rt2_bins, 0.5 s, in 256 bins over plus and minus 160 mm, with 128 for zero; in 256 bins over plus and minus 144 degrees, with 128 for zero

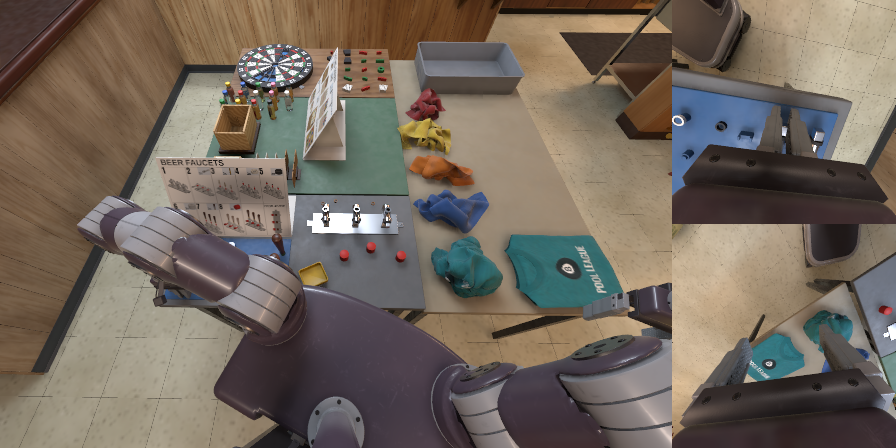R 322 -432 361, 0 0 -100, 0 100 0, 94. L 21 591 17, -16 -6 -99, -41 91 1, 12. Base. Head 25 60. Camera 1 30 920, 45 21 -87, 42 -91 0

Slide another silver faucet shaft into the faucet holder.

0 128 128 128 128 128 128 0 133 123 145 128 128 128 230 128 128 128 128 128
